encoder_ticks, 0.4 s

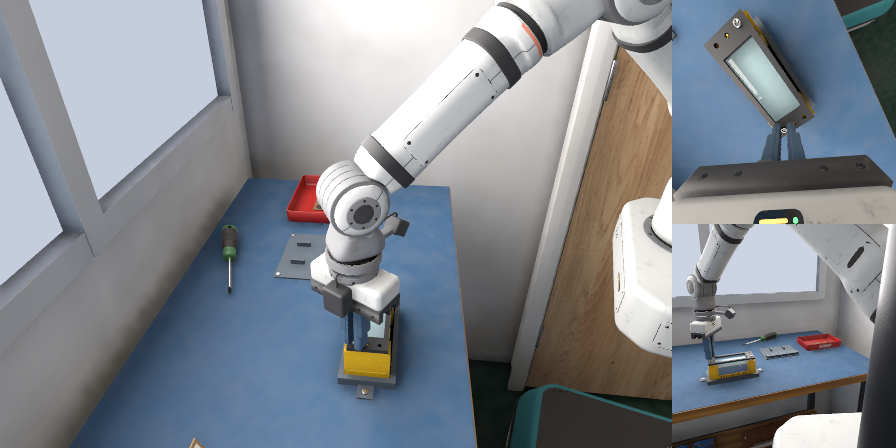R joints -43 45 86 0 49 147, 510 417 880, 0 -1 -100, -97 24 0, 8. Torso joints 493. Camera 318 852 1371, 38 -76 -54, -90 -43 -3
1560,2564,3023,2044,2610,3720,8,493

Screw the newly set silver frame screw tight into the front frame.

1559,2564,3023,2043,2609,3516,23,493
